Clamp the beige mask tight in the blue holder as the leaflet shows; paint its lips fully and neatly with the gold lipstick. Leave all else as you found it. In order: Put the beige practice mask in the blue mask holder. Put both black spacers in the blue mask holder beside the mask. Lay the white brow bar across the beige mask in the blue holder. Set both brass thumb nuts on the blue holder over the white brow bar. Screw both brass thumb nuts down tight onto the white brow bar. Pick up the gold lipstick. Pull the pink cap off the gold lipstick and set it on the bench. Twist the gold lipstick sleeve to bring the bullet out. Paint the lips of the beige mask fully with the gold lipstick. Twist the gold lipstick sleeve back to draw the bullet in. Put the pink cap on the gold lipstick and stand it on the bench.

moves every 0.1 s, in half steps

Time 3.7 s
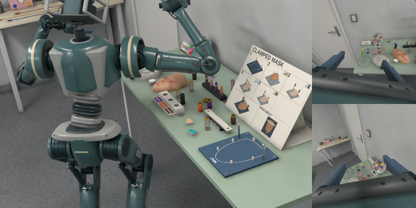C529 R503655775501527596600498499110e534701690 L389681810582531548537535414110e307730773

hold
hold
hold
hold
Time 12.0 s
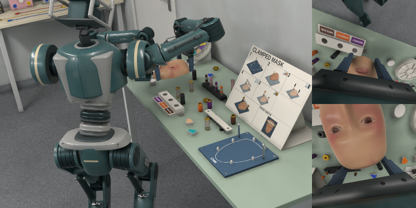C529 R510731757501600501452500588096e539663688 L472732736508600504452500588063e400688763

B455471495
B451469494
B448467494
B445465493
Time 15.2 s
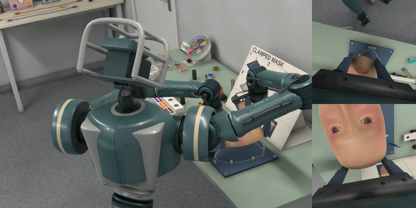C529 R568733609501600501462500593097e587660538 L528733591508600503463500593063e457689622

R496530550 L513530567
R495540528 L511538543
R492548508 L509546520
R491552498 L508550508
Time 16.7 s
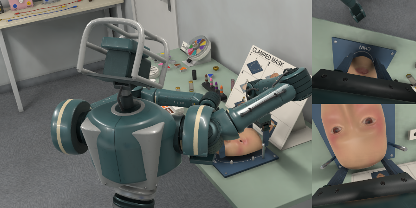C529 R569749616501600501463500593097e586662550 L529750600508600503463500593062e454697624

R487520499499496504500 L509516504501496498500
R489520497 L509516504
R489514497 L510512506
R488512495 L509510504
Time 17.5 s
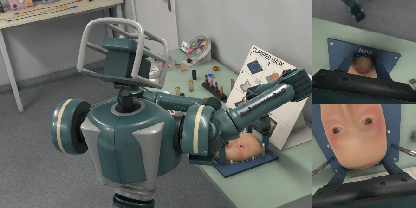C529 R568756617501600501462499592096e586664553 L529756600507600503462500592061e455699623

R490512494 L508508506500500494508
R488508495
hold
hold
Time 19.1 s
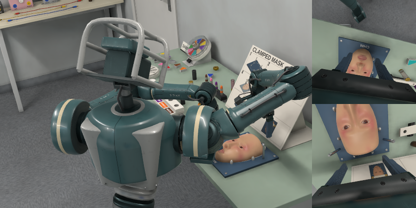C529 R571737618500600501461499592104e586659548 L526737599510599504461500592067e452692626

R502418501 L500420500
R500462500 L500464500
L500492500
hold
hold
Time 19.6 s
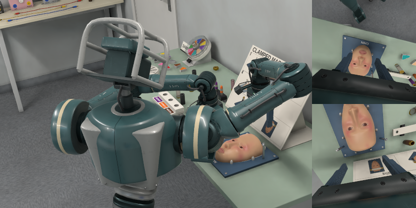C529 R571729618500600501461499592104e585656545 L526729598510599504461500592067e453686626

hold
hold
R500502502 L500502502
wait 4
B501501500
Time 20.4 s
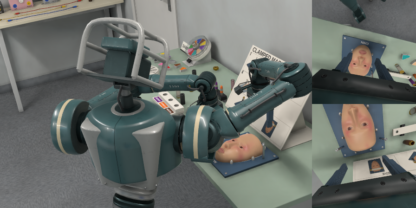C529 R571729618500600501461499592104e585656545 L527729599510599504461500592067e453687626

B502502499
B502504498
B503506497
B504508496
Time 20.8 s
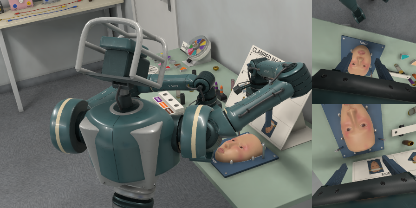C529 R570729619500600501462499592104e583656546 L525729600510599504462500592067e452687627

B505509495
B505510494
B506512494
B507514493
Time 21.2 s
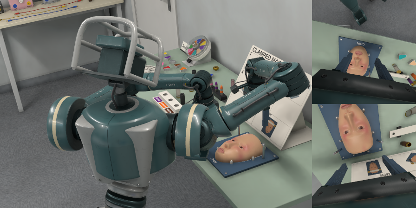C529 R568729621500600501463499593104e580656548 L523729602510599504463500593067e450687631

R500500502 B509515492
B509516491
B510518491
B511520490
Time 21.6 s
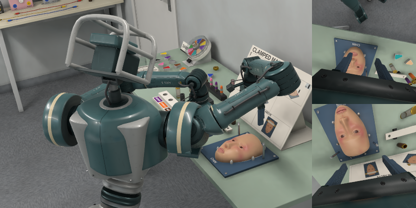C529 R564729624500600501466499594104e575656550 L519729607510599503466500594067e447687637

B512521489
B512523488
B513524487
B513525487
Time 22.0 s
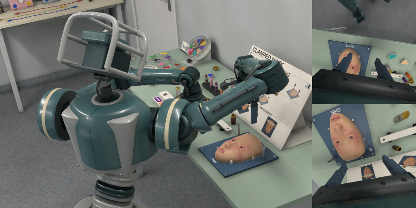C529 R559729628500600501469499595104e567656554 L513729613510599503470500595067e443687645

B514526486
B515527486
B516528485
B517530484
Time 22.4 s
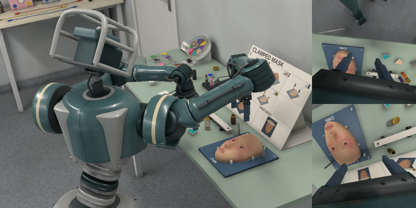C529 R554729633500600501473499596104e559656559 L507729620510599502474500597067e438687655

B518531483
B518532483
B518533483
B518534483
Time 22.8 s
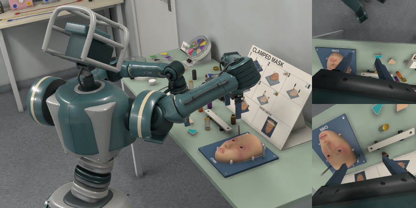C529 R548729640500600501479499598104e549656565 L500729629510599502479500598067e433687668

B519535482
B520536481
B521537480
B521537480
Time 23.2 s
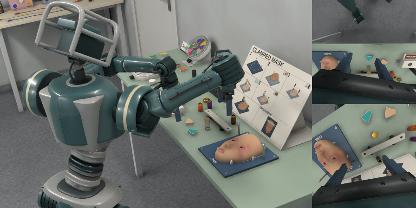C529 R541729648500600501484499599104e538656573 L493729639510599501485500599067e428687682

B521537480
B521538480
B521539480
B522539480
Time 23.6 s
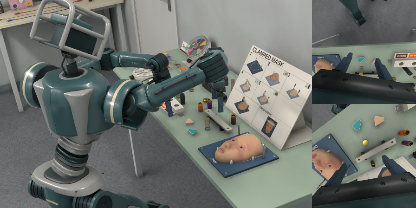C529 R535729655500600501490499599104e527656582 L487729649510599501490500599067e424687697

B522539479
B523540478
B522541479
B523541479
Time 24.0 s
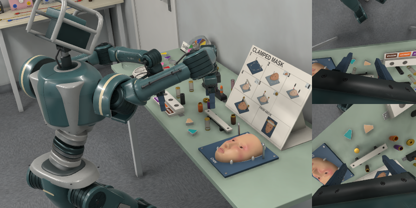C529 R528729665500600501497499600104e516656592 L479729663510599500497500600067e421687713

B522540479
B523541478
B523541478
B523541478
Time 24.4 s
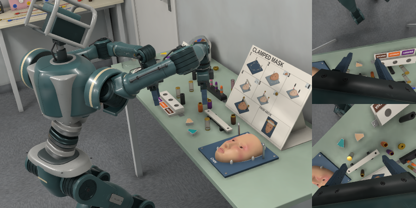C529 R523729675500600501503499600104e505656602 L474729676510599499504500600067e419687730

B522540479
B523540479
B522540479
B522540479
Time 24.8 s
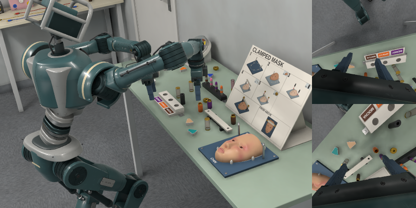C529 R518729685500600501510499600104e496656614 L469729690510599499510500599067e418687747

B522539479
B522539480
B522538480
B521538480
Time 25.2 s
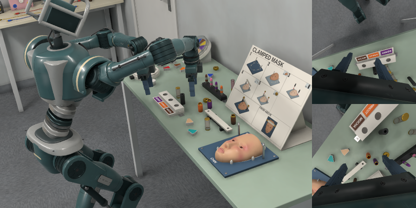C529 R514729695500600501516499599104e487656625 L465729703510599498516500599067e417687763

B520537480
B520537481
B520536481
B520535481
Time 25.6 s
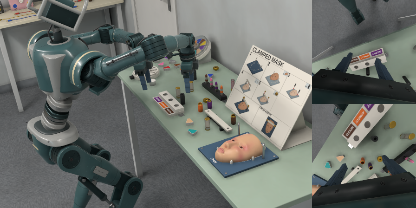C529 R511729704500600501521499598104e480656637 L463729714510599497521500598067e418687778

B519534482
B519533483
B518533483
B517532483
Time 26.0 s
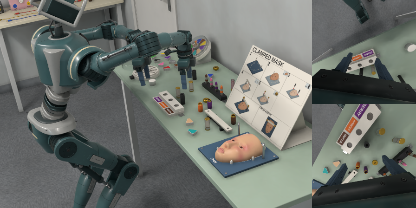C529 R508729714500600501527499596104e474656647 L461729726510599497527500596067e420687792

B517531483
B516529485
B516528485
B515526486
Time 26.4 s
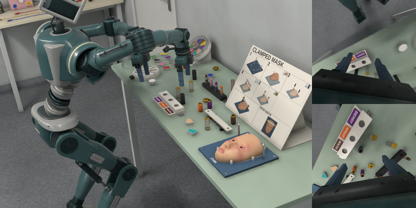C529 R506729722500600501531499595104e469656657 L460729736510599496532500595067e422687804

B514525487
B513525487
B512523488
B512521489
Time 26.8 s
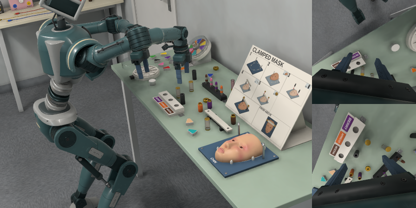C529 R505729728500600501535499594104e465656665 L459729745510599496535500594067e424687814

B511520490
B510519490
B509517491
B509516491
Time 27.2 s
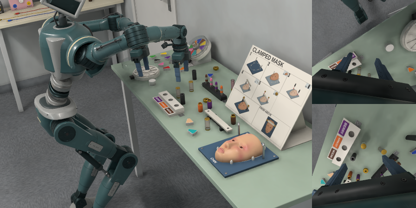C529 R504729733500600501538499593104e462656672 L459729751509599496538500593067e426687821

B508514492
B507513493
B506511495
B505509495
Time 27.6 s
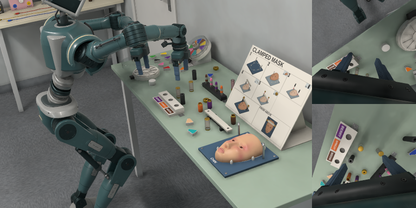C529 R504729737500600501539499592104e461656676 L459729755509599496540500592067e427687827

B504508496
B503506497
B502505498
B502503498
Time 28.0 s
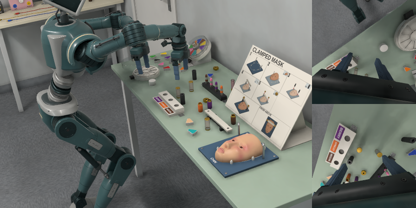C529 R503729738500600501540499592104e460656678 L459729757509599496541500591067e428687829

hold
hold
hold
hold
hold
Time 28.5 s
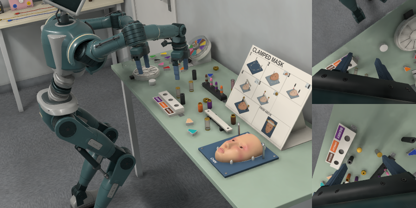C529 R504729738500600501540499591104e460656679 L459729757509599496541500591067e428687829

R497506495508532490460 L526504512488464495479
R495510487516564481460 L550508526477428491500
R492510485521574478460 L558510533473414490500
R492510485524574479460 L559510530471414491500
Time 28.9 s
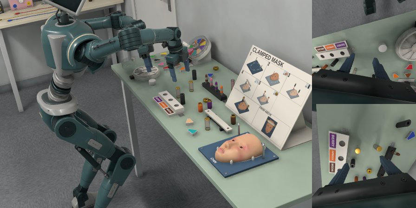C529 R503731735513599508570485570087e454658671 L467731762518598488499512599049e427689836

R493510487526574481460 L560510532469414493500
R495508487529574484500e465554445 L560510532466416494500
R495508487533572485500 L560510532462416495500
R494510485538572486500 L560508532460418498500e487542528
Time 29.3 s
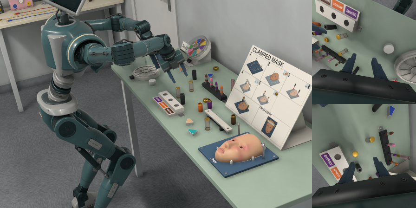C529 R502733732533593516592464517051e446670658 L480733769533592480442537573046e425695844

R493508487538566488500 L555506529459424500500
R495506489539562490500e457664468 L553508530459428500500
R497506486543560489500e445672487 L555508529455430501500
R496506483547562490500e433660503 L557508531449428503500
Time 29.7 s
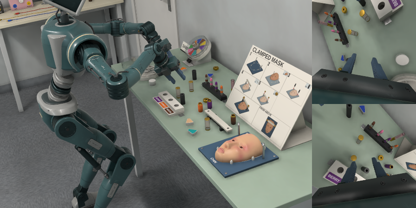C529 R501735728550583523583460462047e436703651 L493734775546585473416551518046e422704848

R493506481552562493500e423638515 L558508533446428506500
R493506481556560494500 L560508532442428509500
R493506481558558493500 L560508532440432509500
R495504481560554493500 L558506533437434510500
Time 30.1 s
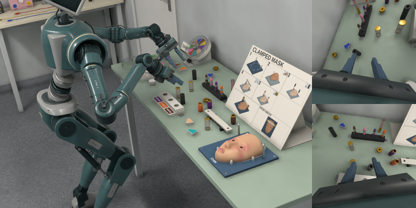C529 R499736724566569528554482418047e418731657 L506736782557574466421539453046e419714849

R497502486544540495500 L558506533435436511500
R496502493522520498500 L558506533437438510500
L541506525452456506500
L519502512476476502500
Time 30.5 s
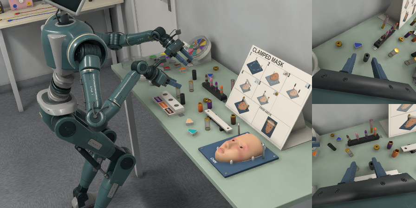C529 R498737722573562529537500407047e409740663 L516737789567564462447506416046e416722846

R500500500500500500500 L507498504492492500500
hold
L500502500500500500500
hold
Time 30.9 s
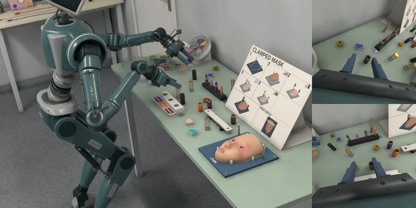C529 R498737722573561529537500407047e409741663 L518737790569561462452500412046e416723846

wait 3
L500498500
hold
L500498498
hold
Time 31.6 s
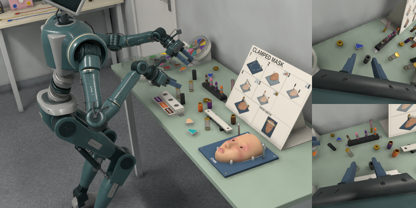C529 R498737722573561529537500407047e409740663 L518737789569561462452500412046e416723846

hold
hold
R508522490 L506522484
R513544480 L512542468
R517552479 L513550464
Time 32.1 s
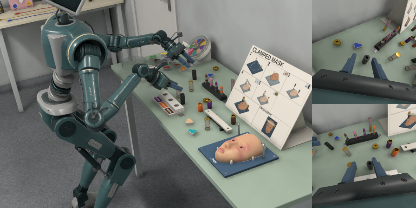C529 R500742720573562529537500407047e406741663 L519742786569561462452500412046e416724842

R517546485 L513544470
R513536493 L511538479
R510526499 L511528487
R509518504 L509518496
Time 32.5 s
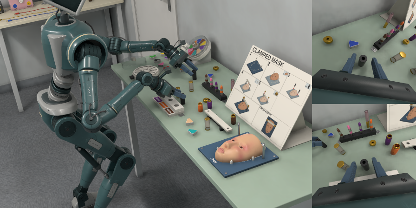C529 R503749718573562529537500407047e403743665 L522749781569561462452500412046e417725836

R507512502 L505512497
R502506501
L502500500
hold
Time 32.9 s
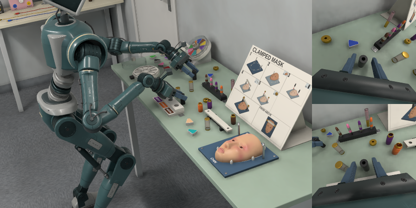C529 R504751718573561529537500407047e403744665 L523751781569561462452500412046e418725835

hold
hold
R500500500500500500460 L500500500500500500460
R500500500500500500460 L500500500500500500460
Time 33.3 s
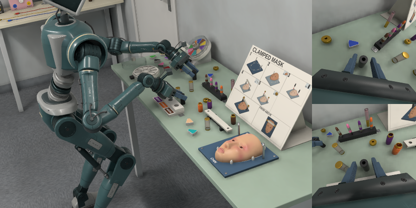C529 R504751718573561529537500407040e403744665 L523751781569561462452500412036e418725835

R500500500500500500460 L500500500500500500460
R500500500500500500465
hold
hold
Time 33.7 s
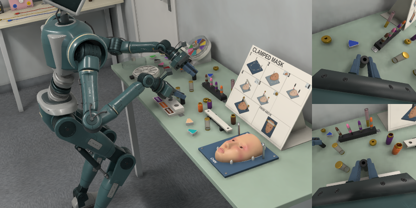C529 R504751718573561529537500407020e403744665 L523751781569561462452500412021e418725835

R500490500 L500486502
R500472500e517488487 L500462502
R502450500 L500436502
R502436500498500500500 L500420500
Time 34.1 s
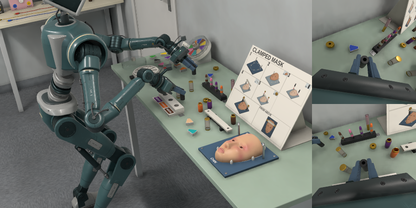C529 R504744718573562529537500407020e406742663 L523741781569561462452500412021e419722837

R500428500 L488422495
R500424500 L465438486
R500440500 L461462485
R500472500 L479484491
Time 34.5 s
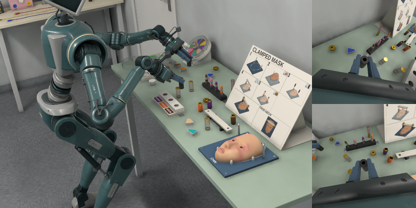C529 R504730718573562528537499407020e416737660 L517730779569561462452500412021e420719840

R502494500 L495498497500500502500
hold
hold
hold
B500498500
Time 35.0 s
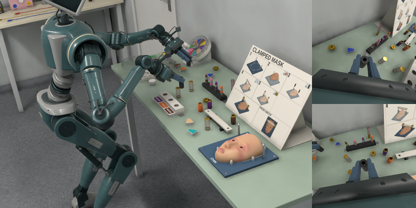C529 R504730718573562529537500407020e416737660 L517730778569562462452500412021e420719840

B499495500
R500502498 B498493500
B498490500
B498488500
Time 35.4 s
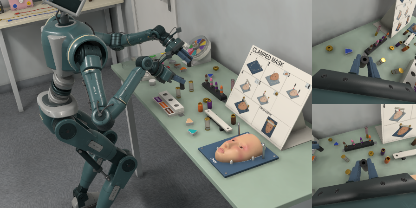C529 R505730715573562529537499407020e417737657 L517730775569562462452500412021e420719837

B497486500
B497484500
B497482500
B496479501
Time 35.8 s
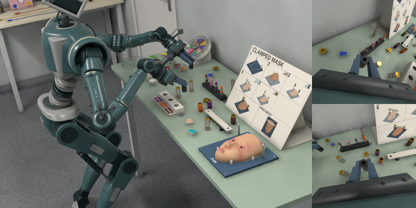C529 R507730708573562529537500407020e419737651 L520730768569562462452500412021e422719831

B495477501
B495475500
B495474500
B495472500
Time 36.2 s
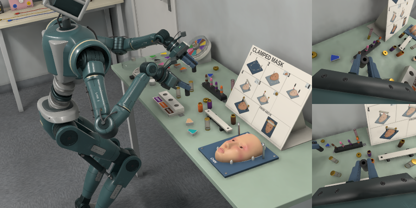C529 R510730697573562529537499407020e422737640 L523730757569562463452500412021e425719820

B494470500
B494469500
B494467501
B494466501
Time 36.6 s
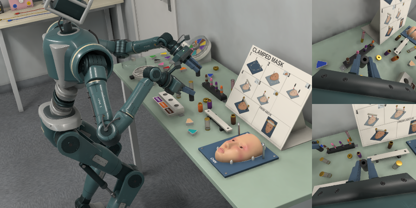C529 R514730683573562529537500407020e426737627 L526730744569562463452500412021e429719807

B493465500
B493463500
B493462501
B492462501
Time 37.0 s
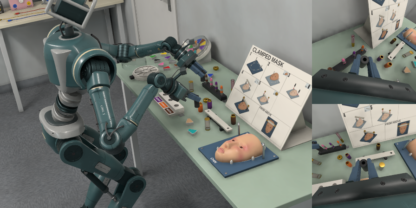C529 R519730668573562529537500407020e430737612 L531730728569562463453500412021e433719792

B492462500
B492461500
B493460500
B493459501
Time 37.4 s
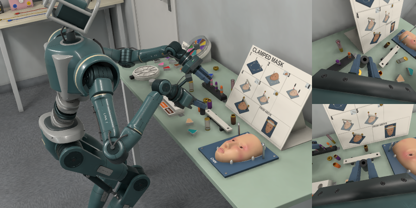C529 R523730651573562529537500407020e435737595 L536730711569562463453500412021e438719775

B492459501
B492460500
B492460500
B492460501
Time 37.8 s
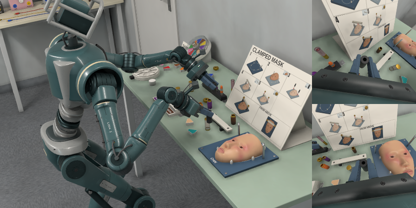C529 R528730636573562529537500407020e440737578 L540730696569562463453500412021e443719757

B493461501
B493462500
B493463500
B492462500
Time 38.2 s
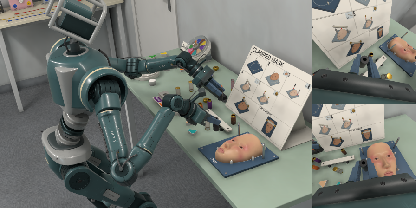C529 R533730618573562529537500407020e445737561 L545730678569562463453500412021e447719741

B493463501
B493464501
B494466500
B494468500
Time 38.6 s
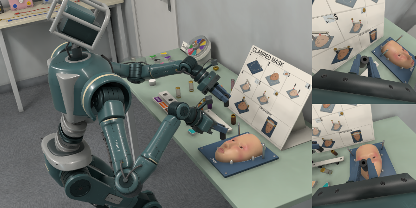C529 R537730603573562529537500407020e449737546 L550730663569562463453500412021e452719726

B494469500
B494471501
B495473500
B495474500
